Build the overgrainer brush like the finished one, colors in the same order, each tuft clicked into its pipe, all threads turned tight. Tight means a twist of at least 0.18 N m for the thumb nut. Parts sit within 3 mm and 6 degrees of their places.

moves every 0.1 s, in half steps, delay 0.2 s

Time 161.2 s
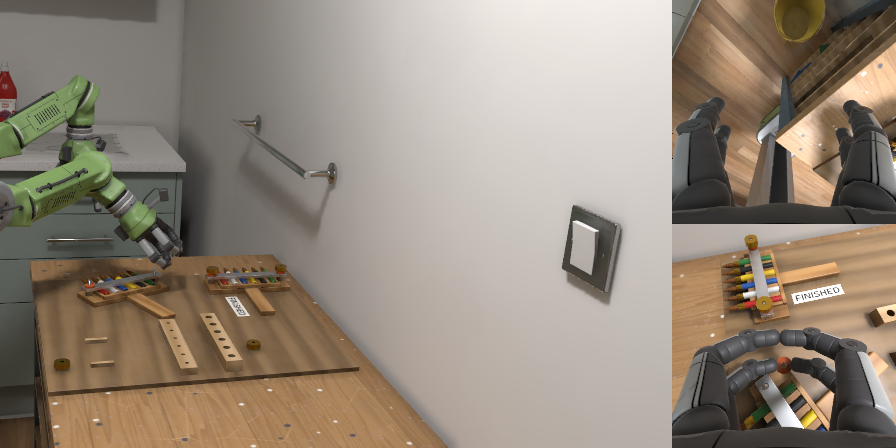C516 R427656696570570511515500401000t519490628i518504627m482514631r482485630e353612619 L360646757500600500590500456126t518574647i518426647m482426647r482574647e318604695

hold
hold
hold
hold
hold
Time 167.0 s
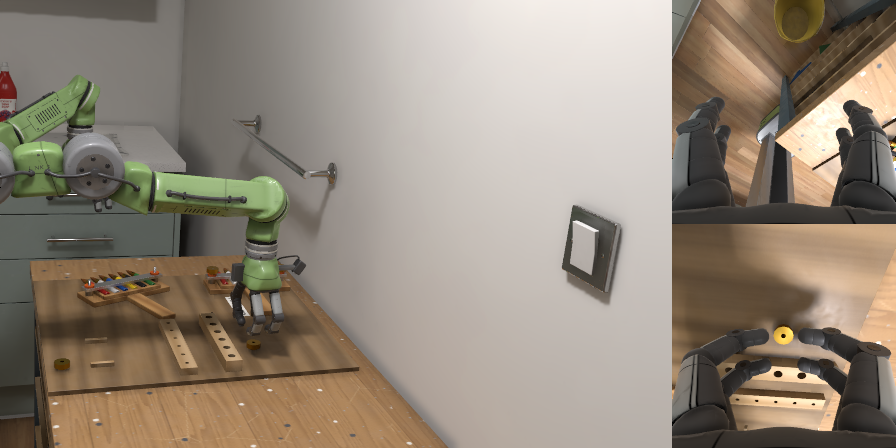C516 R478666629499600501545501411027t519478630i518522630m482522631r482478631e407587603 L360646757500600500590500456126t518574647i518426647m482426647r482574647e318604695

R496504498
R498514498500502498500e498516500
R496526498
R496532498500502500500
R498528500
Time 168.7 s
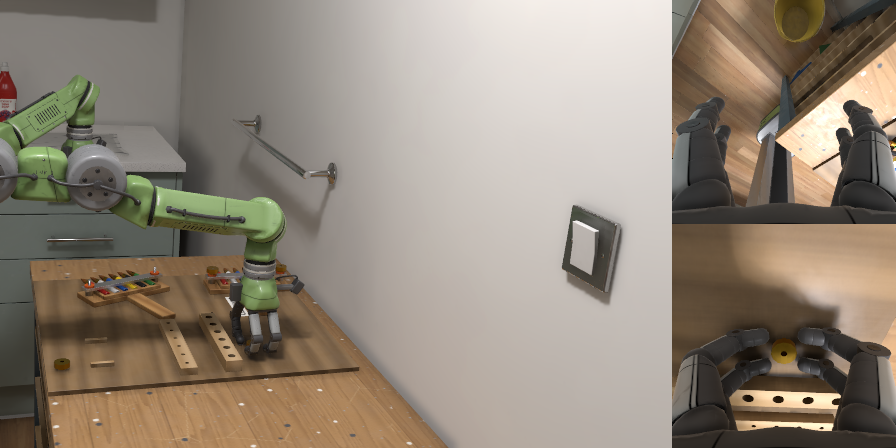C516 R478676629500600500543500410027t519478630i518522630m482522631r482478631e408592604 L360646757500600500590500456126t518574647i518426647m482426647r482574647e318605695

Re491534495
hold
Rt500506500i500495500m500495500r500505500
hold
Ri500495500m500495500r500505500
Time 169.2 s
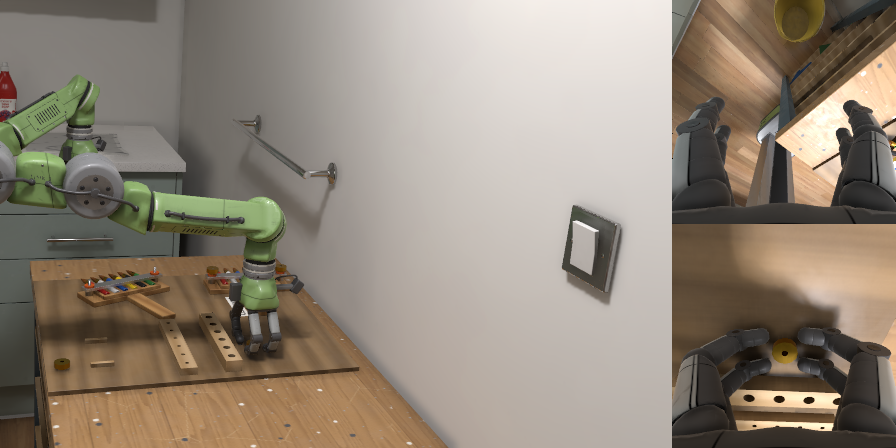C516 R478676629500600500543500410025t519479631i518521630m482522631r482479631e407596604 L360646757500600500590500456126t518574647i518426647m482426647r482574647e318605695

Rt500503500i500495500m500495500r500505500
Ri500495500m500495500r500505500
Rt500502500i500495500m500495500r500505500
Rt500503500i500495500m500495500r500505500
Rt500503500i500495500m500495500r500505500
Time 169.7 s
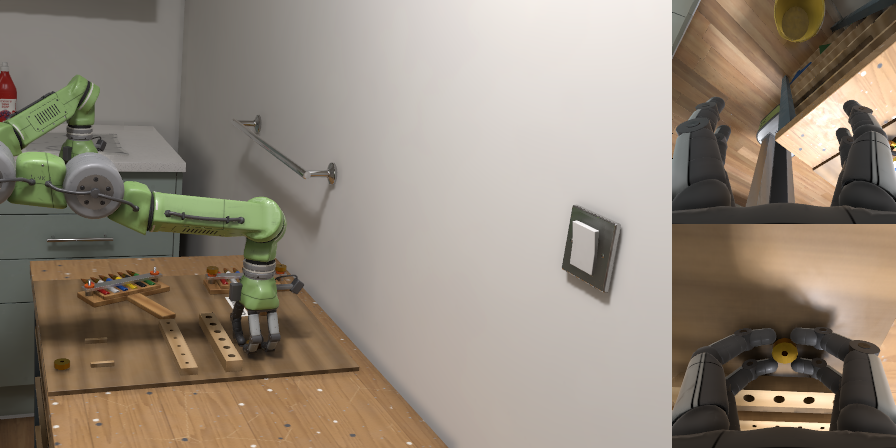C516 R478676629500600500543500410010t519486631i518512630m482513631r482487631e407596604 L360646757500600500590500456126t518574647i518426647m482426647r482574647e318605695

Rt500504500i500495500m500495500r500505500
Rt500504500i500495500m500495500r500505500
Rt500504500i500495500m500495500r500505500
Rt500504500i500501500m500496500r500500499
Rt500505500i500501500
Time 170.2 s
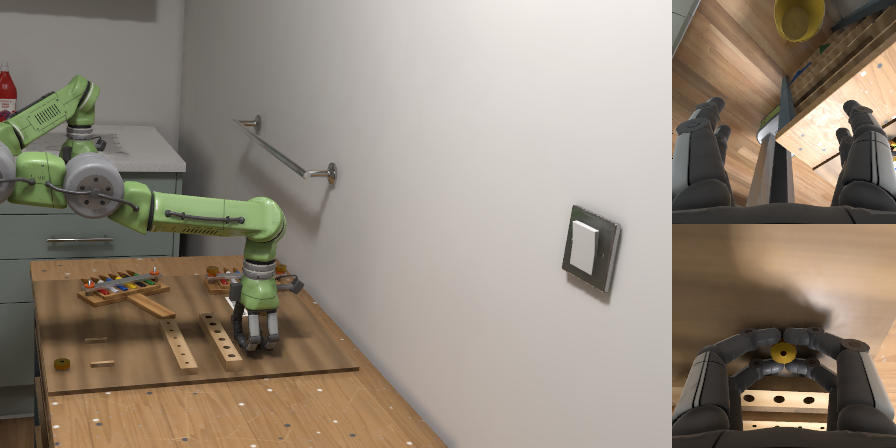C516 R478676629500600500543500410000t519491631i518506631m482507631r482493631e407596604 L360646757500600500590500456126t518574647i518426647m482426647r482574647e318605695

Rt500504497i500493496m500493495r500508495
Rt500512490i500478485m500480485r500522485
R496488496t500518483i500469472m500471472r500531473e498510498 Le502498502
R496468496500498500500t500521481i500468469m500469469r500532469e492512497
R485460512502490500500m500468469r500532469e484510502
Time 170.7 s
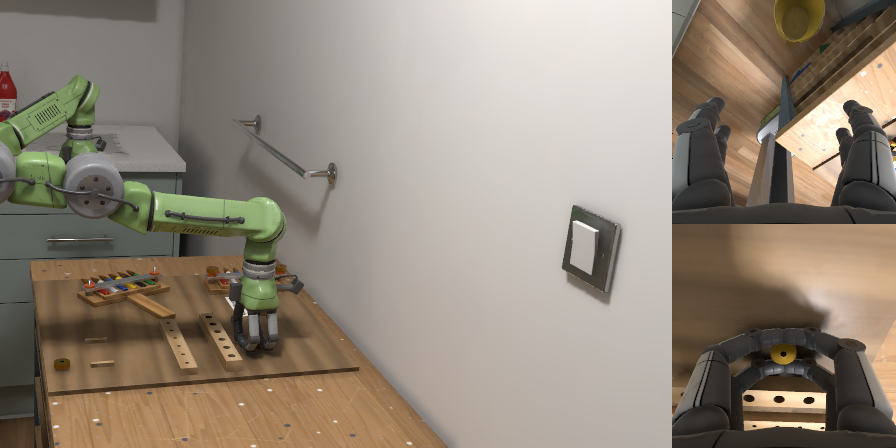C516 R478675629500600500543500410000t519495629i518503629m482504630r482495630e406597603 L360646757500600500590500456126t518574647i518426647m482426647r482574647e318604695

R466462534500478500500e477514513
R444474559500466500500t499520483i500471472m500470471r500531471
R429484579500460500500t499517486i500476478m500474477r500526477
R418488590500456500500t500514489i500479482m500478481r500523481
R416488592500454500500t500510492i500485488m500483487r500517487
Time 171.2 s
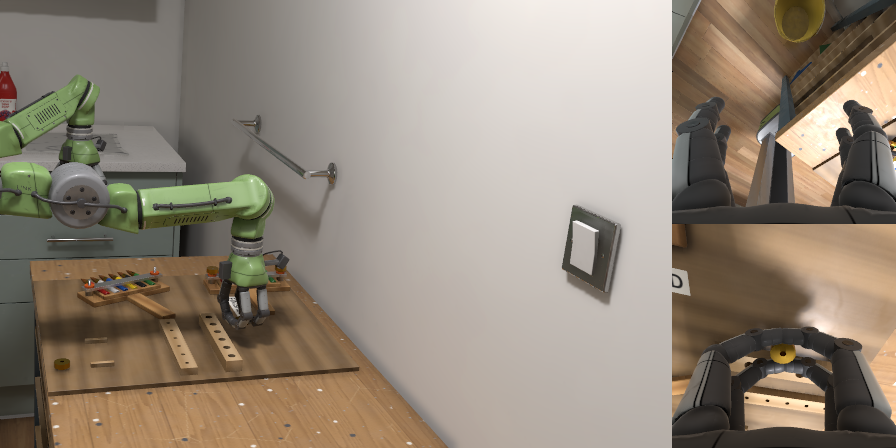C516 R467667642500600500563500423000t518495630i518502630m482504631r482496631e397602607 L360646757500600500590500456126t518574647i518426647m482426647r482574647e318604695

R416490592500454502500t500511492r500518487
R416490592500456502500i500484487m500482486r500518486
R416490592500456502500
R416488592500454502500t500510493i500486489m500484488r500516488
R418488590500456500500
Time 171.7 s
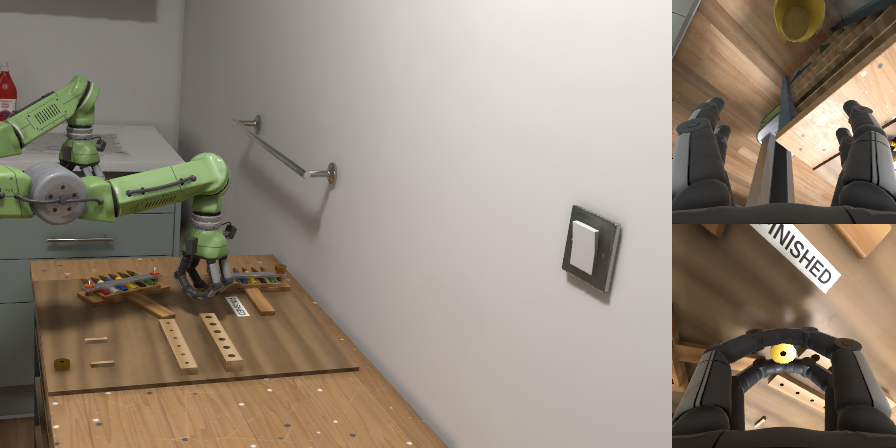C516 R444664668500600500590500457000t518495630i518502631m482504631r482496631e385604618 L360646757500600500590500456126t518574647i518426647m482426647r482574647e318604695

R420488588502456500500t500509493i500487489m500485488
R427490581502460502500i500488490m500486489r500514489
R436492570500466502500i500487490r500515489e481468540 Le502502502
R446492557500470500500i500487489m500485489e482476536
R457492545502476500500
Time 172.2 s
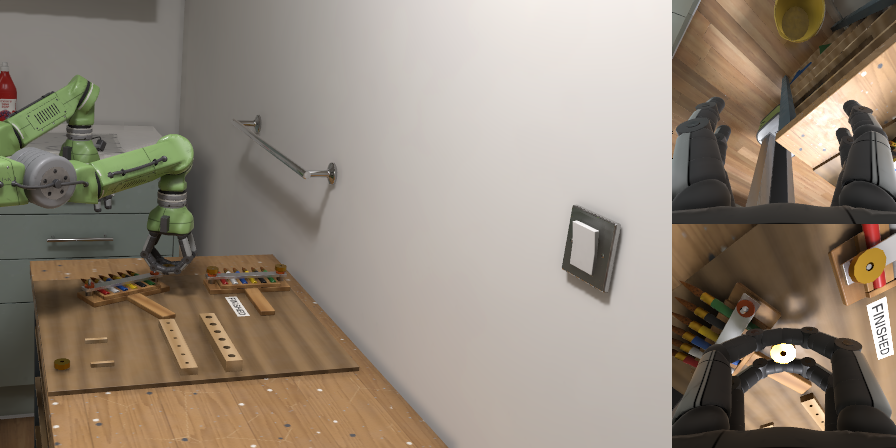C516 R424662692500600499600500495000t518496630i518502631m482504631r482496631e377599630 L360646757500600500590500456126t518574647i518426647m482426647r482574647e318604695

R471494529502486500500
R487494512502494500500
hold
hold
hold
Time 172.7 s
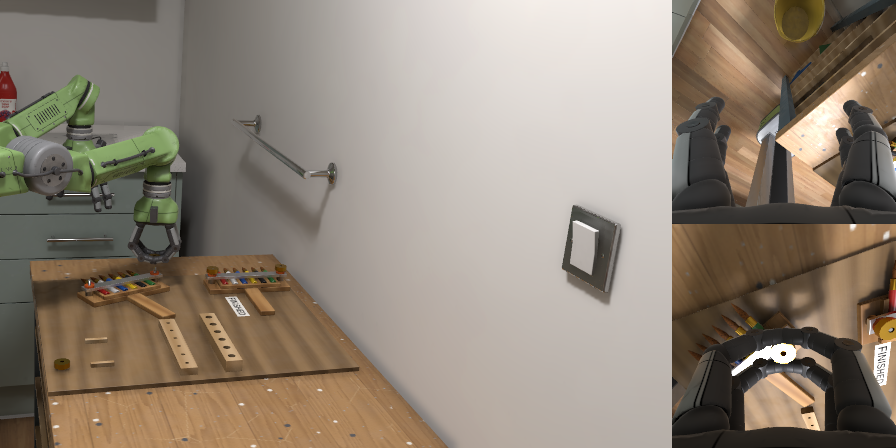C516 R417661699500600500600500508000t518496630i518502631m482504631r482496631e374597635 L360646757500600500590500456126t518574647i518426647m482426647r482574647e318604695

hold
hold
R500498496
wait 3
R500506496
R500512496
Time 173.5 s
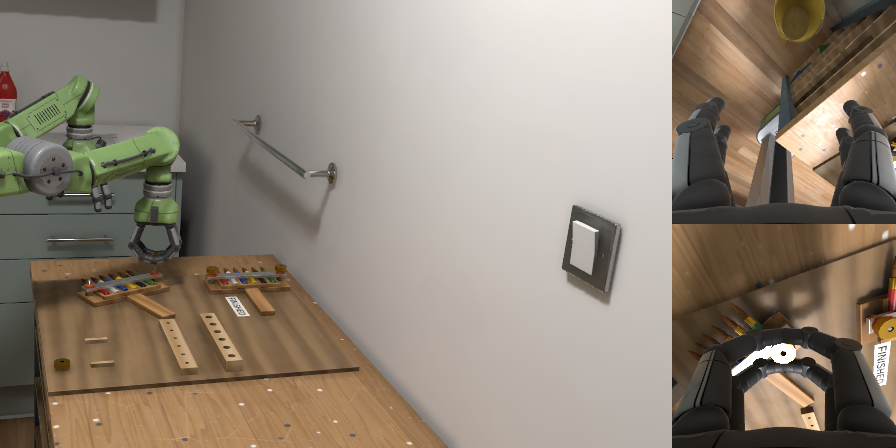C516 R418661699500600500600500507000t518496630i518502631m482504631r482496631e374597634 L360646757500600500590500456126t518574647i518426647m482426647r482574647e318604695

R500512496
R500508498
R498508498
R498506498
hold
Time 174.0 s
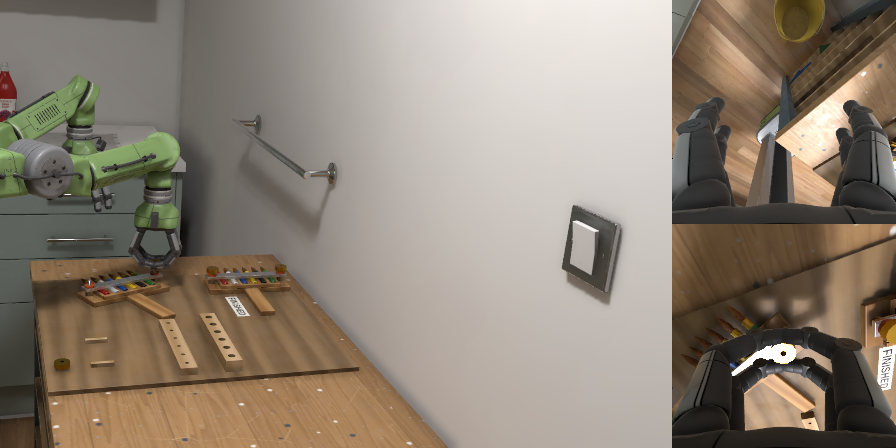C516 R418664699500600500600500507000t518496630i518502631m482504631r482496631e374599634 L360646757500600500590500456126t518574647i518426647m482426647r482574647e318604695

hold
hold
R500500496
R500504496
R498504496
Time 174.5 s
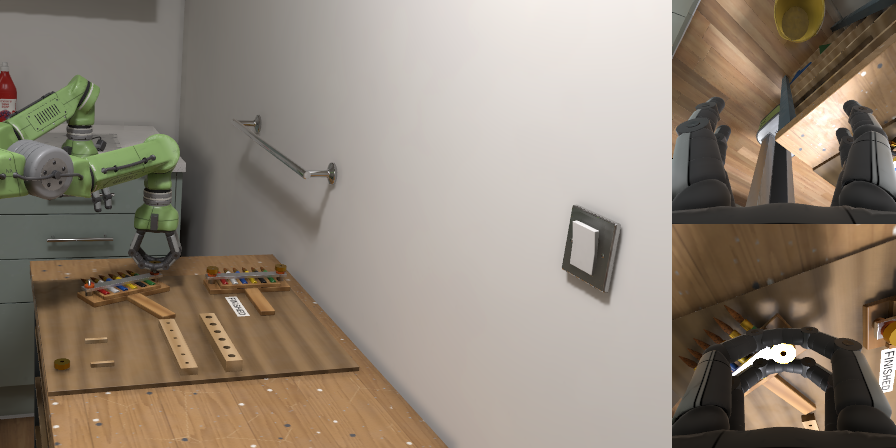C516 R418665699500600500600500507000t518496630i518502631m482504631r482496631e374599634 L360646757500600500590500456126t518574647i518426647m482426647r482574647e318604695

R498504496500508500500
R498502496500548500500
R500500496500592500500
R498500496500612500500
R498498496500616500500t500510492i500485488m500483487r500517487
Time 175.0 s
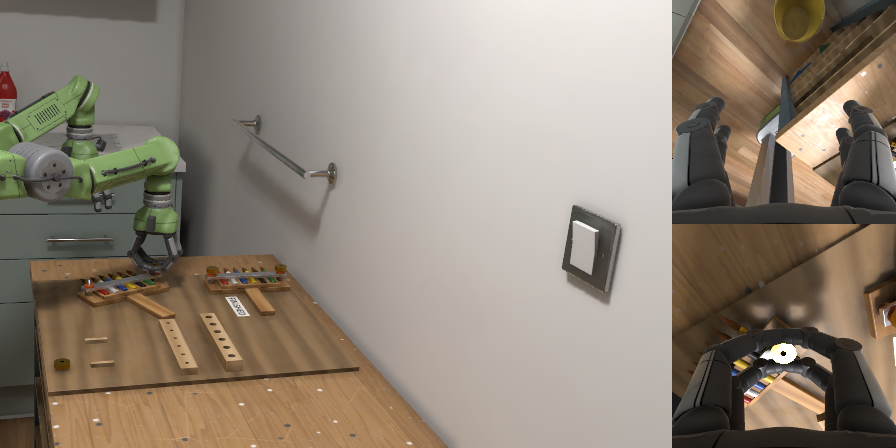C516 R418666699500600500596500471000t518496630i518502631m482504631r482496631e374601634 L360646757500600500590500456126t518574647i518426647m482426647r482574647e318604695

R498500496502616500500m500484488r500516488
R498500496502618500500t500510493i500486489
R498500496500616500500
R498500498500616500500
R498500498500616500500t500509493i500487489m500485489r500515489
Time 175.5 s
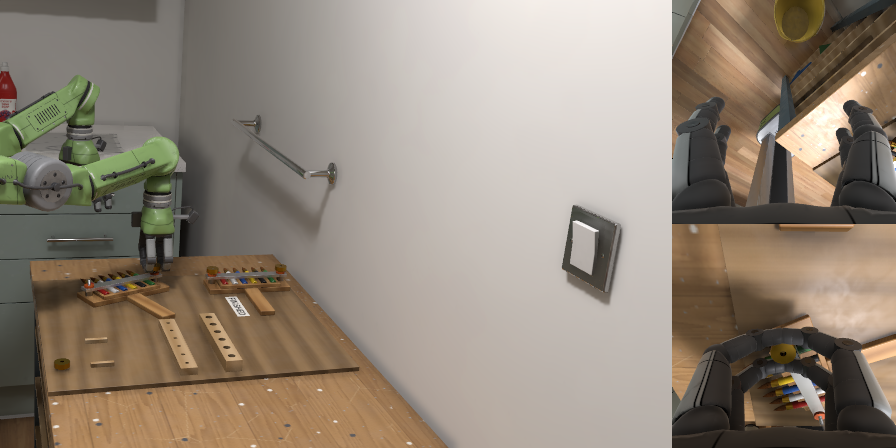C516 R418666699500600500517500401000t518496631i518502631m482504631r482496631e374605634 L360646757500600500590500456126t518574647i518426647m482426647r482574647e318604695

R498500496500616500500i500487490m500486489
R498500498500616500500m500485489
R498500498500616500500t500511492i500484488m500483487r500517487
R498498498500616500500t500510493i500486489m500484488r500516488
R498500498500616500500t500509493m500485489r500515489
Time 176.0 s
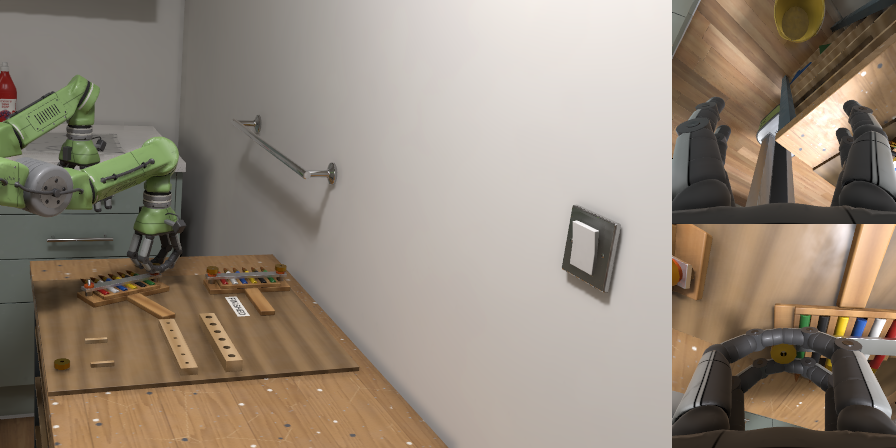C516 R417666699500600500420500440000t518496631i518502631m482504631r482496631e374608634 L360646757500600500590500456126t518574647i518426647m482426647r482574647e318604695

R498500498500616500500i500487490m500486489
R498500498500616500500m500485489
R500500498500616500500i500487489
R500500498500616500500
R500500498500616500500
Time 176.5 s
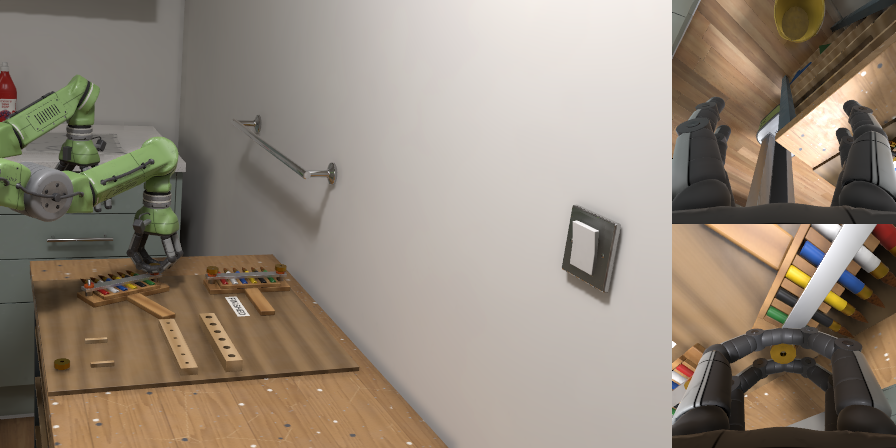C516 R417666699500600500411500545000t518496631i518502631m482504631r482496631e374610635 L360646757500600500590500456126t518574647i518426647m482426647r482574647e318604695

R500500498500618500500i500486489
R500500498500616500500
R500500498500616500500
R500500496500616500500
R500500496502616500500t500510492i500485488m500484487r500517487
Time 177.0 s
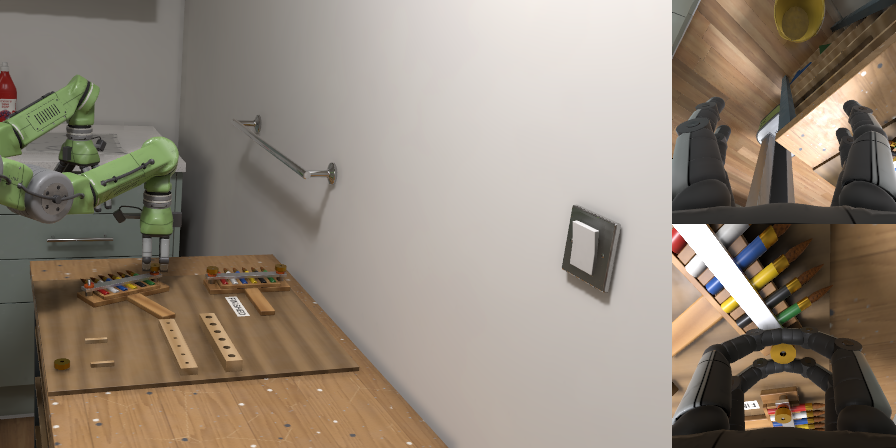C516 R418666699500600500501500600000t518496630i518502631m482504631r482496631e375611635 L360646757500600500590500456126t518574647i518426647m482426647r482574647e318604695

R500500496502616500500t500510493i500486489m500484488r500516488
R500500496500608500500
R500500496500568500500
R500500496500524500500t500509493i500487490m500485489r500515489
hold
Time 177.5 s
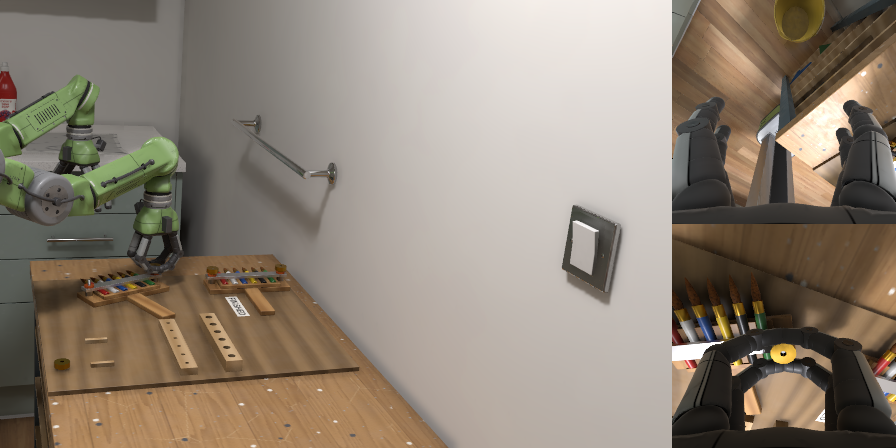C516 R418666699500600500582500558000t518496631i518502631m482504631r482496631e375612635 L360646757500600500590500456126t518574647i518426647m482426647r482574647e318604695

hold
Rt500508494i500489491m500487490r500513490
Rt500500497i500498495m500496495r500504495
Rt500492500i500509499m500507499r500493499
R500500498500490500500t500489501i500513500m500511500r500489500
R498496498500450500500t500490502
R498496498502408500500r500492502
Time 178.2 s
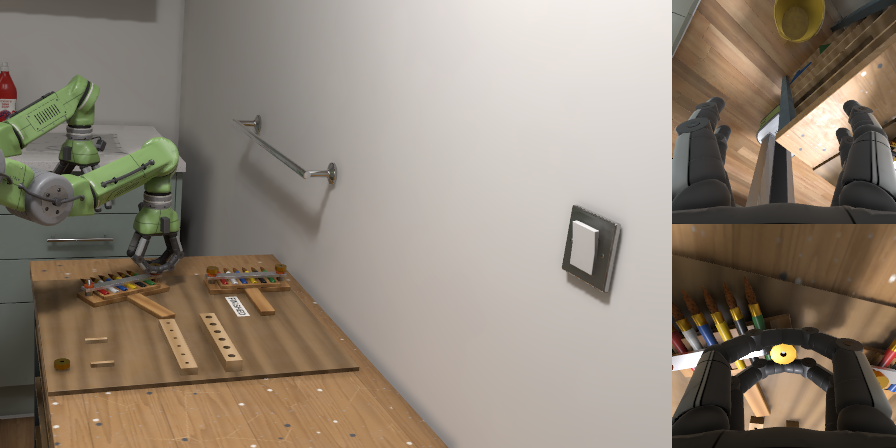C516 R418667699500600500582500557000t518492629i518505629m482506630r482494629e375611635 L360646757500600500590500456126t518574647i518426647m482426647r482574647e318604695

R498498498502388500500r500497500
R498498496500384500500
R498498496500384500500
R498498498500384500500
R498498498500384500500
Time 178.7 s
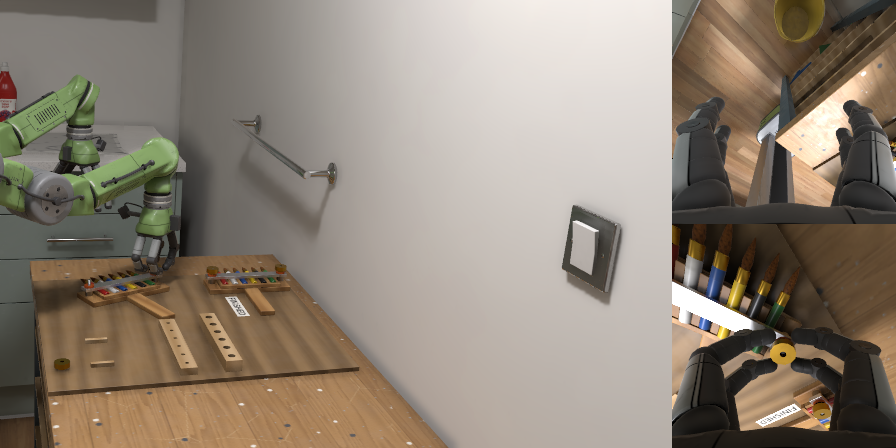C516 R418667699500600500505500600014t518485631i518515630m482515631r482485630e375611635 L360646757500600500590500456126t518574647i518426647m482426647r482574647e318604695

R498496496500384500500
R498498496500386500500
R498498496500386500500
R498498496500384500500
R500498496502384500500
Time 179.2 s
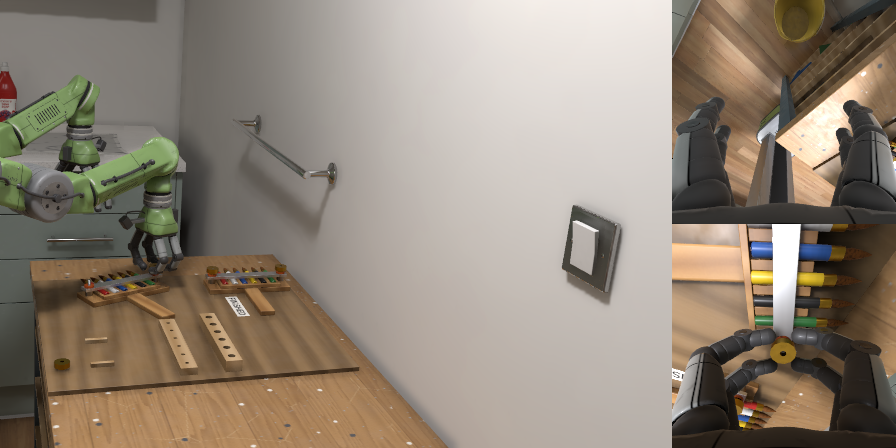C516 R417667699500600500413500549014t518485631i518515630m482515631r482485630e375609635 L360646757500600500590500456126t518574647i518426647m482426647r482574647e318604695

R500498496502384500500
R500498496500384498500
R500498498500384498500
R498498496500384500500
R498498496500386500500
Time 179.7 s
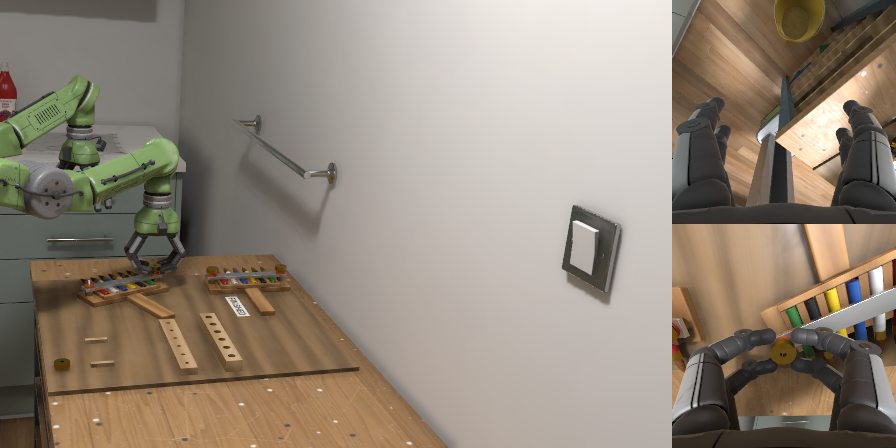C516 R418667699500600500417500444014t518485631i518515630m482515631r482485630e374608634 L360646757500600500590500456126t518574647i518426647m482426647r482574647e318604695

R500498496500384500500
R500498498500384500500
R500498498502384500500
R500498498502384500500
R500498496500392500500
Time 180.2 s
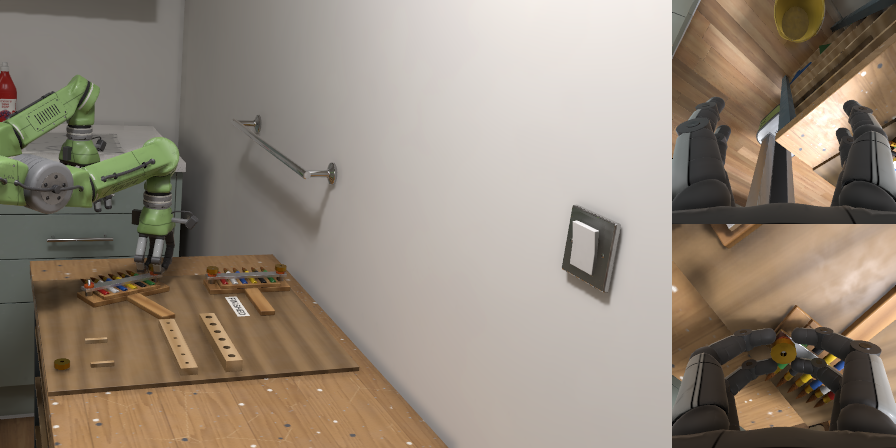C516 R418667699500600500512500401014t518485631i518515630m482515631r482485630e374605634 L360646757500600500590500456126t518574647i518426647m482426647r482574647e318604695

R500498496500434500500
hold
R498500496500496500500
R498498496500500500500
hold
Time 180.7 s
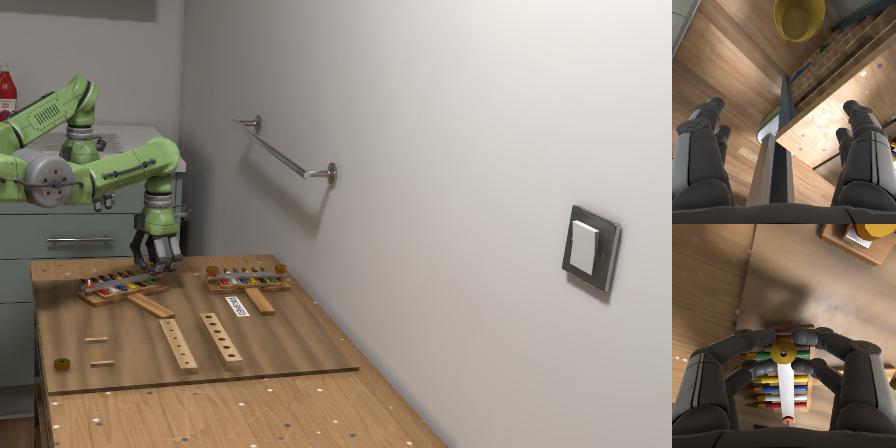C516 R418667699500600500568500427014t518485631i518515630m482515631r482485630e375603634 L360646757500600500590500456126t518574647i518426647m482426647r482574647e318604695

Rt500504500i500498500m500497500r500502500
Rt500506500i500495500m500495500r500505500
R500498498500502500500m500495500
Rt500504500i500495500m500495500r500505500
Rt500503500i500495500m500495500r500505500
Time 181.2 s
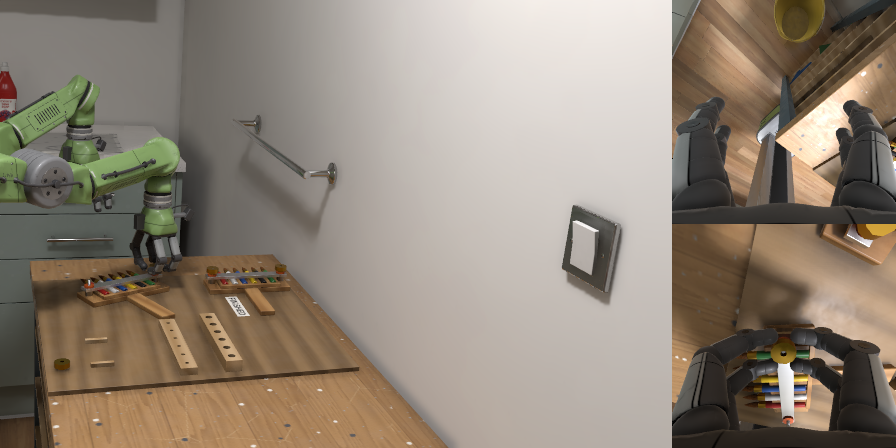C516 R418666699500600500568500427007t518489631i518513630m482512631r482487630e375603634 L360646757500600500590500456126t518574647i518426647m482426647r482574647e318604695

Rt500503500i500495500m500494500r500505500
R498498498500510500500t500504499i500495500r500505500
R498498498500550500500t500503498i500494497m500493496r500506497
R500498496500592500500t500510492i500484489m500483488r500516489
R500498496500612500500t500516487i500476481m500475479r500524481
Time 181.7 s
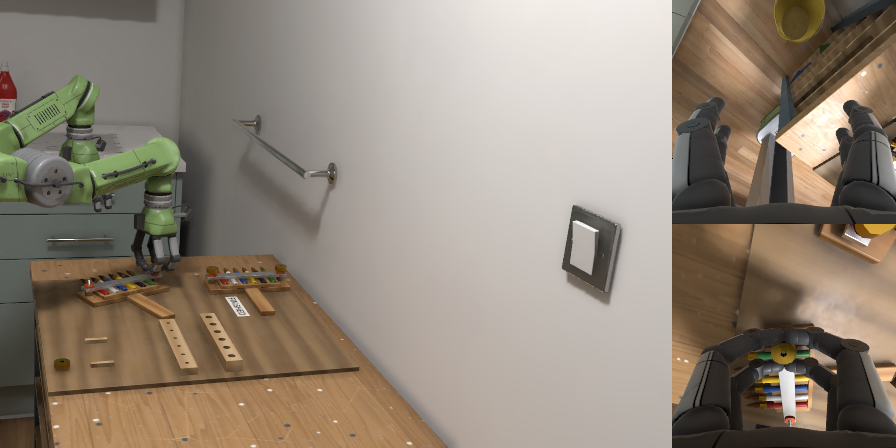C516 R418666699500600500561500421000t518493631i518507631m482507632r482493631e375603635 L360646757500600500590500456126t518574647i518426647m482426647r482574647e318604695

R498498498500616500500t500520483i500472475m500471473r500528475
R498496498500616498500t500521482i500471472m500470470r500530471
R498496498500618498500t500522481i500470470m500468469r500531470
R498498498500616500500
R498498498502616500500t500516487i500476480m500475479r500524480
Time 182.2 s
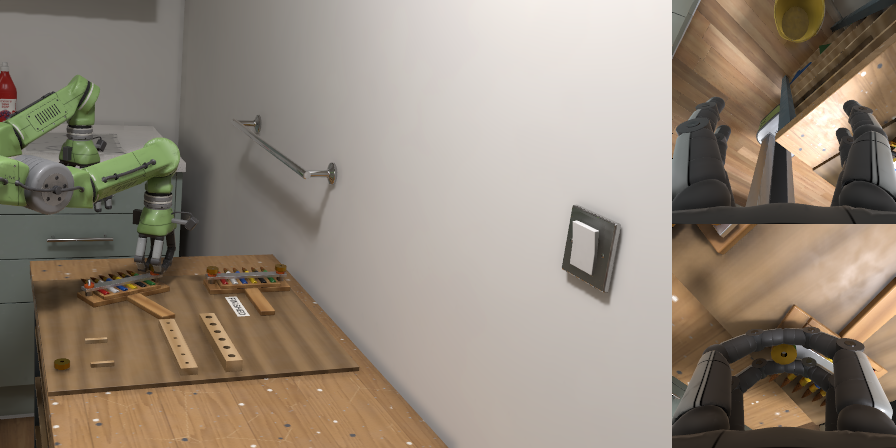C516 R418667699500600500461500408000t518496630i518504630m482504630r482495630e374607635 L360646757500600500590500456126t518574647i518426647m482426647r482574647e318604695

R498498498500616500500t500511492i500483488m500483488r500517488
R498498498500616500500t500510493i500485489m500484489r500516489
R498498498500616500500i500484488m500484488
R498500498500614500500i500485489m500485489
R498500498500616500500t500510493r500515489
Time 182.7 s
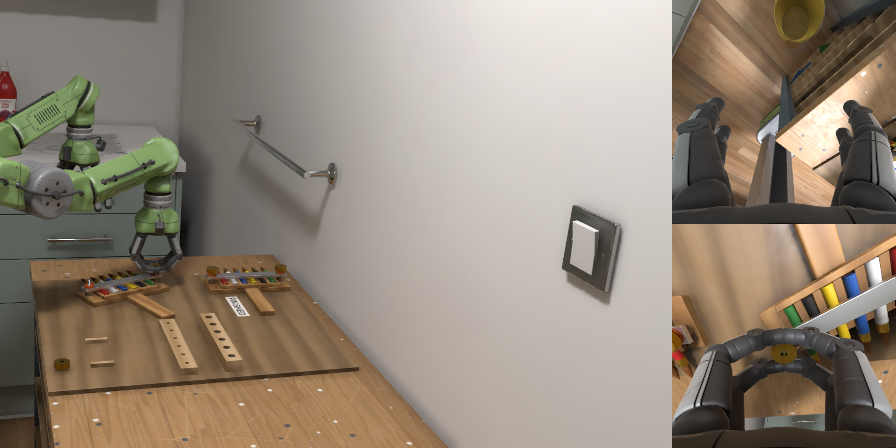C516 R418667699500600500400500493000t518496631i518504631m482504631r482496631e374609635 L360646757500600500590500456126t518574647i518426647m482426647r482574647e318604695

R498498498500616500500
R500498498500616500500
R500500498500616500500
R500500498502614500500
R500498496502614500500
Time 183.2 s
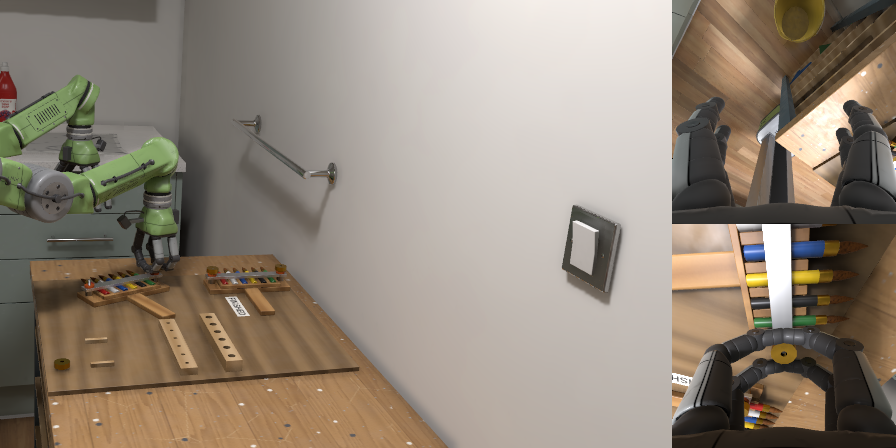C516 R418667699500600500449500586000t518496631i518504631m482504631r482496631e375610635 L360646757500600500590500456126t518574647i518426647m482426647r482574647e318604695

R500498496500616500500
R500500496500616500500t500509493i500486490m500486490r500514490
R500500496500616500500
R500500496500608500500t500510493i500485489m500485489r500515489
R500498496500568500500r500516489
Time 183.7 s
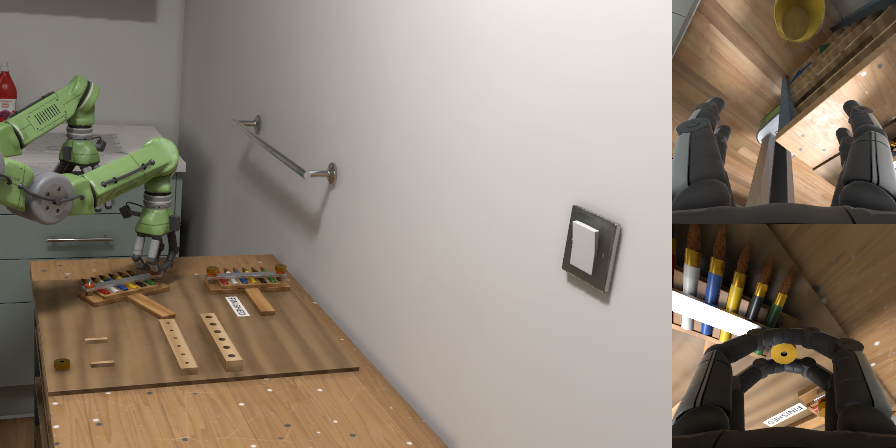C516 R418667699500600500553500584000t518496631i518504631m482504631r482496631e375611635 L360646757500600500590500456126t518574647i518426647m482426647r482574647e318604695

hold
Rt500508494i500487491m500487491r500513491
R500500496502500500500t500507496i500489493m500489493r500511493
Rt500507495i500490493
hold
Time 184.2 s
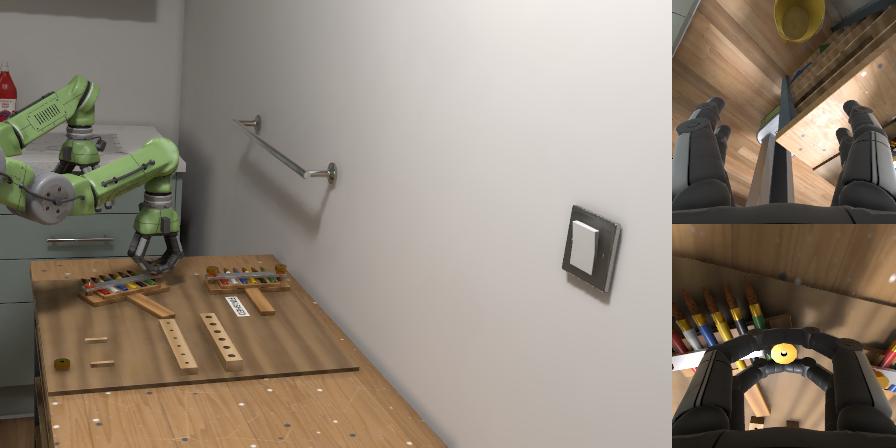C516 R418667699500600500583500556000t518496631i518504631m482504631r482496631e375612635 L360646757500600500590500456126t518574647i518426647m482426647r482574647e318604695

Rt500506495m500490493r500510493
Rt500502497i500495495m500495495r500505495
R498498496500498500500t500495499i500504498m500504498r500496498
Rt500489501i500511500m500510500r500490500
R498498498500490500500i500511501m500510501r500490501
R498498498500450500500t500493501i500510502m500509501r500491502
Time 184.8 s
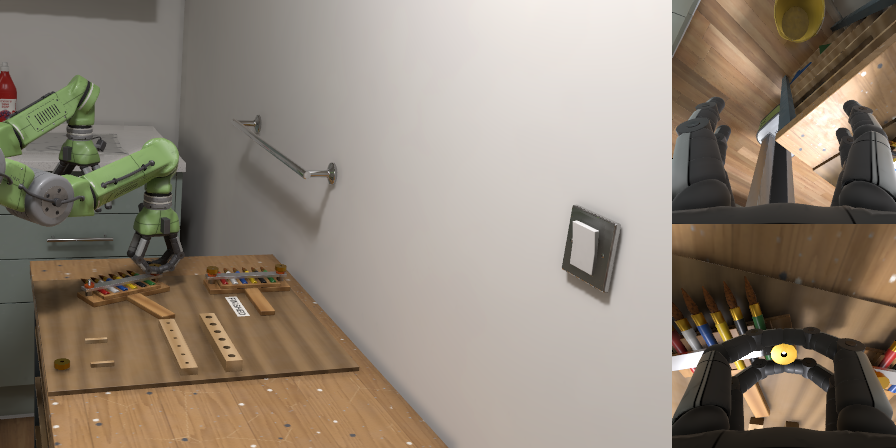C516 R418667699500600500582500557000t518492630i518507629m482507630r482493629e375612635 L360646757500600500590500456126t518574647i518426647m482426647r482574647e318604695

R498498498500408500500i500504501m500504501r500496501
R498498498500388500500i500501500m500501500r500499500
R498496498500384500500
R498496496500384500500
R500498496500384500500
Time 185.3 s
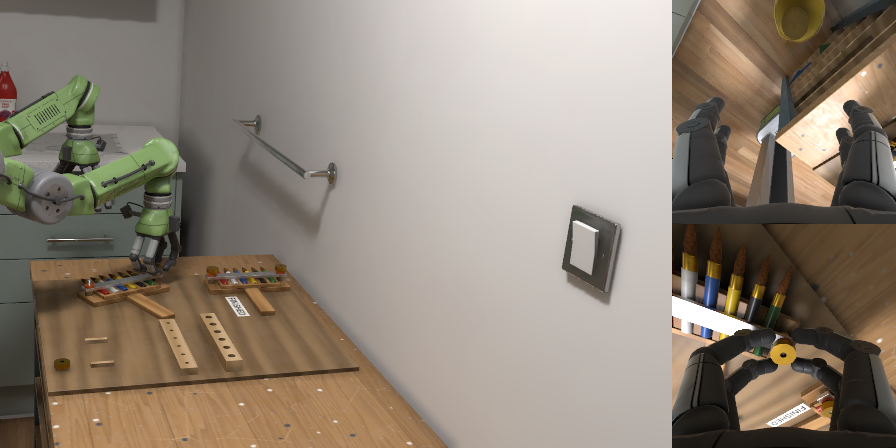C516 R418667699500600500516500599015t518485631i518515631m482515631r482485631e375611635 L360646757500600500590500456126t518574647i518426647m482426647r482574647e318604695

R498500496500386500500
R498498498500386500500
R498498498500384500500
R498498496500384500500
R498498496500384500500
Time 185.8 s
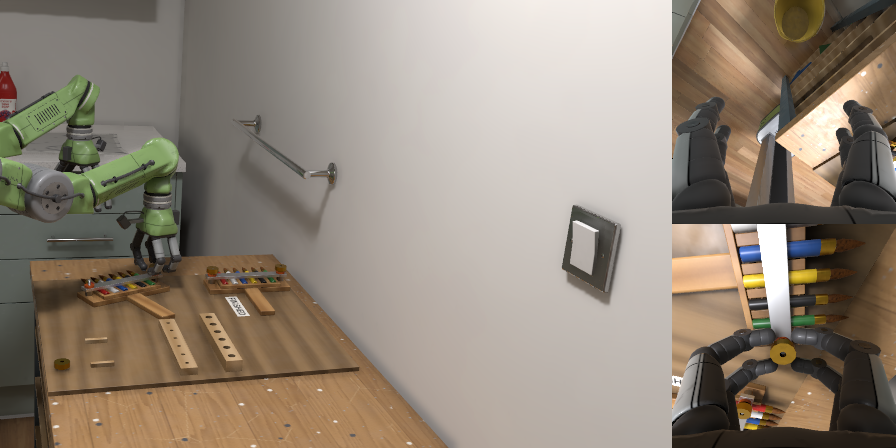C516 R418667699500600500419500559014t518484631i518515631m482515631r482485631e375610635 L360646757500600500590500456126t518574647i518426647m482426647r482574647e318604695

R500496496500384500500
R500498496500384500500
R500500496500384500500
R500498496500384500500
R500498496502384500500
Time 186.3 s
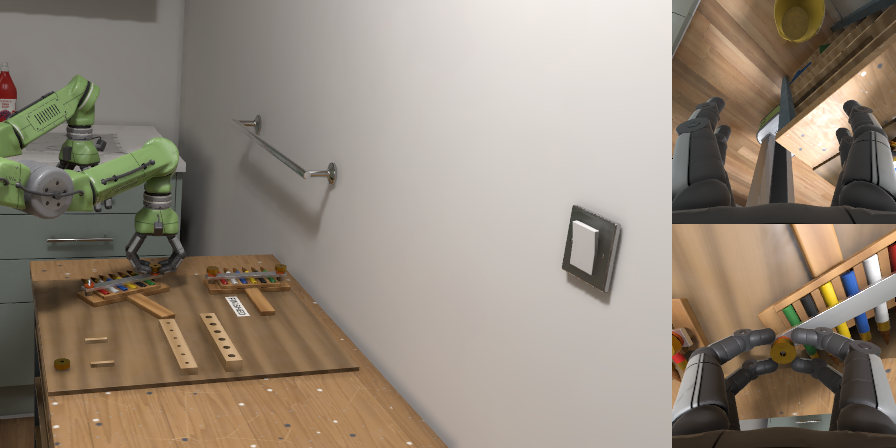C516 R418667699500600500411500454014t518484631i518515631m482515631r482485631e375608635 L360646757500600500590500456126t518574647i518426647m482426647r482574647e318604695

R498498496502384500500
R498498496500386500500
R500498498500386500500
R500496498500384500500
R500498498500384500500
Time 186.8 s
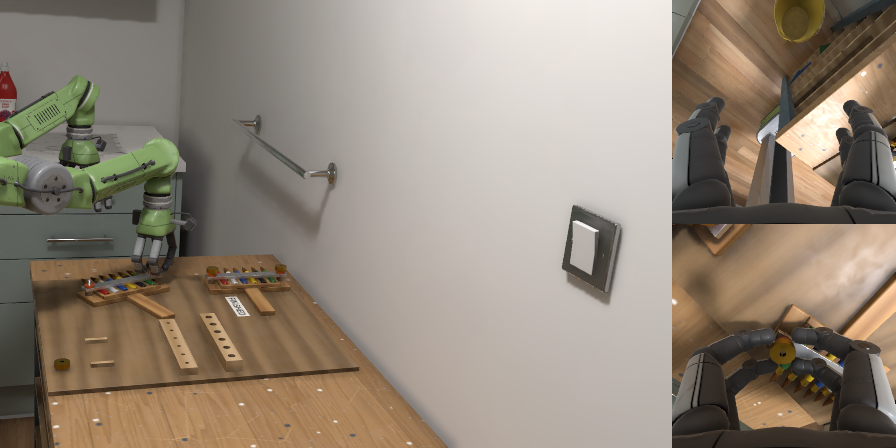C516 R418667699500600500501500400014t518484631i518515631m482515631r482485631e375606634 L360646757500600500590500456126t518574647i518426647m482426647r482574647e318604695

R500498498502392500500
R500496496502434500500
R500498496500478500500
R498500496500496500500
hold
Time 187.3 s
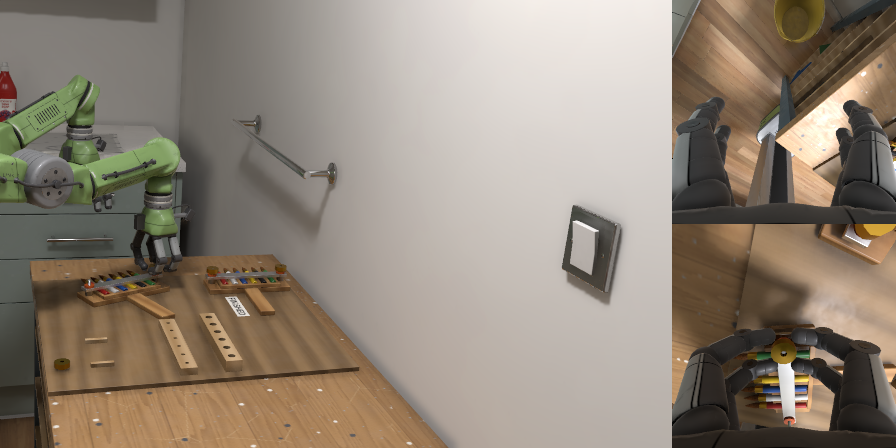C516 R418667699500600500568500427014t518484631i518515631m482515631r482485631e375603635 L360646757500600500590500456126t518574647i518426647m482426647r482574647e318604695

hold
Rt500504500i500497500m500497500r500503500
R500498498500502500500t500506500i500495500m500495500r500505500
Ri500495500m500495500r500505500
R498498496500502500500t500504500i500495500m500495500r500505500
R498498496t500504500i500495500m500495500r500505500
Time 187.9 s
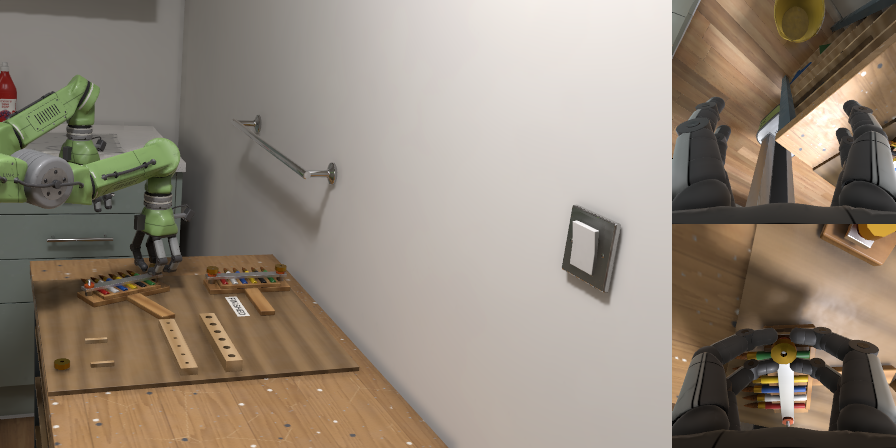C516 R418667699500600500568500427007t519489631i518512631m482512631r482488631e375603635 L360646757500600500590500456126t518574647i518426647m482426647r482574647e318604695

R498498498500510500500i500495500m500495500r500505500
R500498496500550500500t500504500i500495500m500496500r500504500
R500498496500592498500t500504496i500492495m500492495r500508495
R498498496500612498500t500514489i500479484m500478483r500521483
R498498498502616500500t500522481i500470471m500469470r500531471
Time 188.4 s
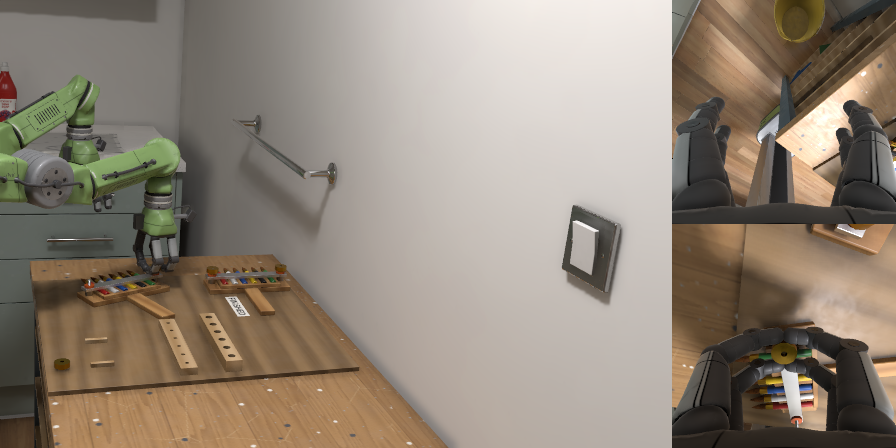C516 R418667699500600500546500411000t519493632i518506631m482507632r482494631e375605634 L360646757500600500590500456126t518574647i518426647m482426647r482574647e318604695

R498496498502614500500t500523480i500469469m500468468r500532469
R498496498500614500500i500469470m500468469
R498496498500616500500t500521481i500470470m500468469r500531470
R498496498500616500500t500518486i500474477m500472476r500527477
R498498498500616500500t500515489i500477482m500476481r500523482
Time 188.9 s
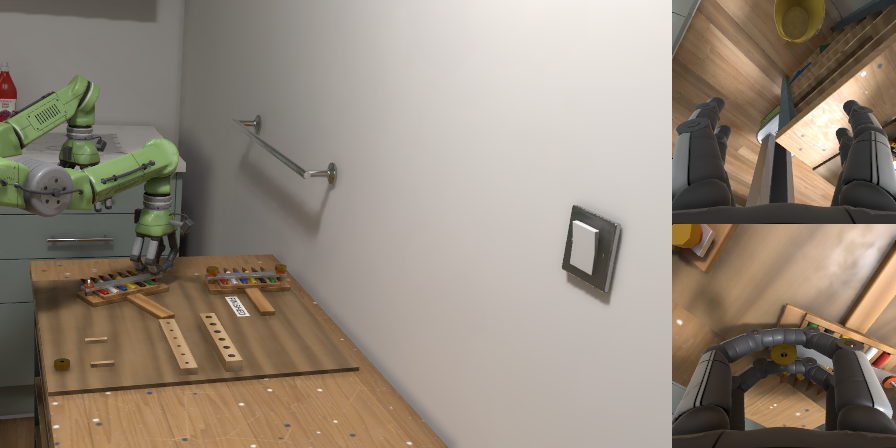C516 R418667699500600500442500419000t519496630i518504630m482505630r482496630e374608634 L360646757500600500590500456126t518574647i518426647m482426647r482574647e318604695

R498498498500616500500t499512491i500481486m500480485r500519485
R498498498500614500500t499510493i500485489m500484489r500515489
R498498498500616500500
R500498498500616500500t500511492i500483488m500482487r500516487
R500498498500616500500t500523479i500468467m500467466r500532466
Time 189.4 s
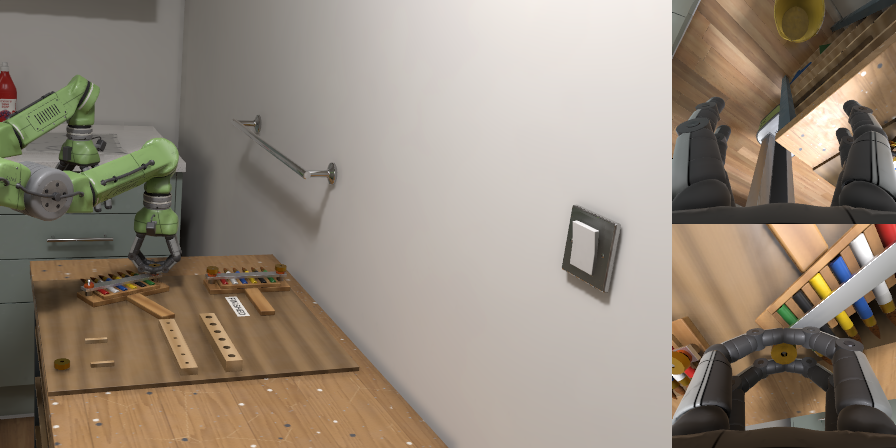C516 R418667699500600500401500515000t518496631i518504631m482505631r482497631e374610635 L360646757500600500590500456126t518574647i518426647m482426647r482574647e318604695

R500498498500616500500
R500498498500616500500t500509493i500486490m500485490r500513490
R500498498502616500500t500506496i500490494m500490494r500509494
R500498496502616500500t500507495i500489492m500488492r500511492
R500498496500616500500t500523478i500468466m500467465r500532465
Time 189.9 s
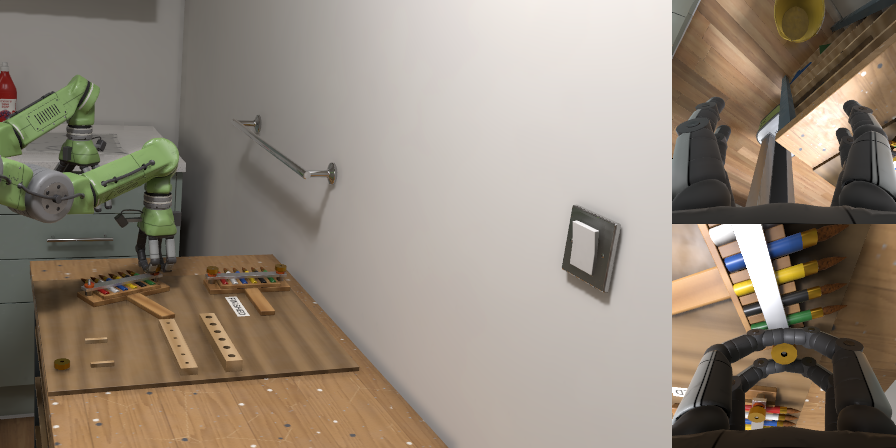C516 R418667699500600500469500595000t518496631i518504631m482504631r482497631e375611635 L360646757500600500590500456126t518574647i518426647m482426647r482574647e318604695

R500500496500616500500
R498498496500614500500
R500498496500608500500t500505496i500491494m500491494r500508494
R500498496500568500500t500523478i500467466m500467465r500533465
Rt500507495i500489493m500489492r500511492
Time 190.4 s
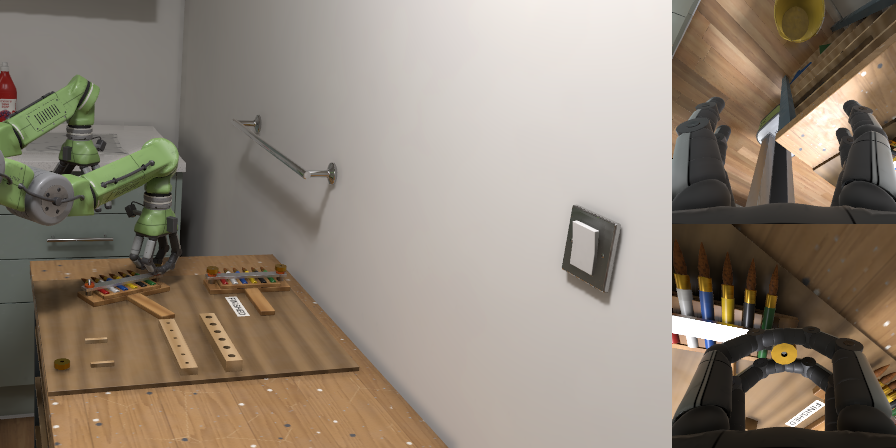C516 R418667699500600500570500571000t518496631i518504631m482504631r482496631e375611635 L360646757500600500590500456126t518574647i518426647m482426647r482574647e318604695

Rt500506496i500491494m500490494r500509494
R498498498502500500500t500519484i500472475m500471474r500528474
Rt500503498i500496497m500495497r500504497
Rt500502498m500496497r500503497
Rt500501499i500498498m500497498r500502498
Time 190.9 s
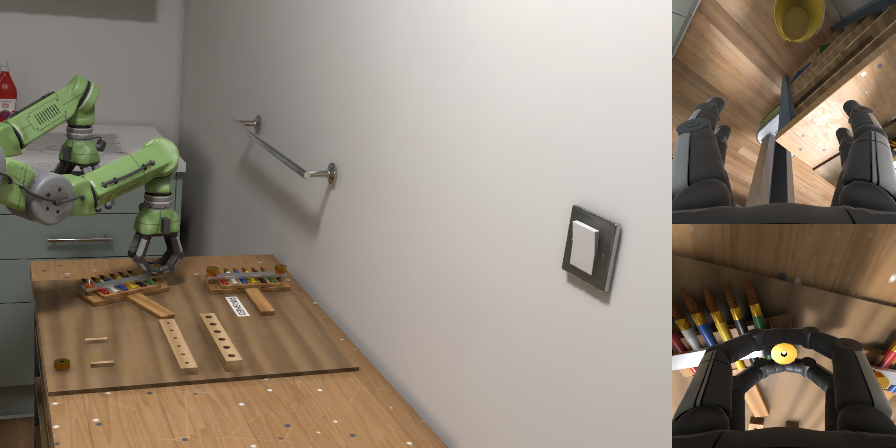C516 R418667699500600500583500556000t518496631i518504631m482504631r482497631e375612635 L360646757500600500590500456126t518574647i518426647m482426647r482574647e318604695

Rt500498499i500501499m500501498r500499498
Rt500493499i500507499m500506499r500493499
R498498496500498500500t500490501i500511500m500510500r500489500
R500498496500490500500t500491501i500511501m500510501r500490501
R500498496500450500500m500507501r500493501
R498498496500408500500t500498500i500503500m500503500r500497500
